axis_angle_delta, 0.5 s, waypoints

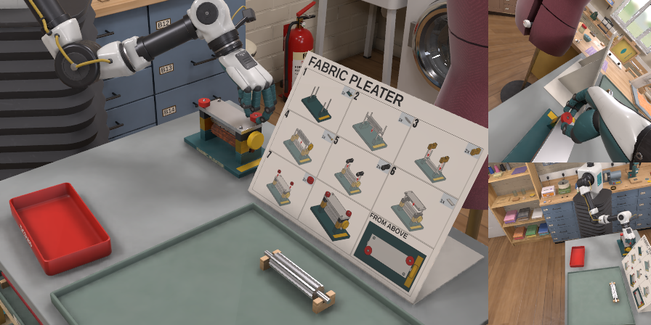R 529 -414 115, 0 0 -100, 73 -68 0, 18, tips 15 31 124, 24 65 125, 6 64 126, -10 40 64, -21 39 58. Base. Camera 429 -1702 786, 5 85 -52, 100 -6 0

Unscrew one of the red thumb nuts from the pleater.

position: 0.0 -0.1 0.0; rotation: 0.00 -0.01 1.00 48.1; gripper: 0.2; thumb: 0.1 1.6 -0.5; index: -0.2 -1.1 -0.3; middle: 0.0 -1.0 -0.4; ring: 0.0 0.0 -0.6; little: 0.0 0.0 -0.4
base: 0.0 0.0 0.0
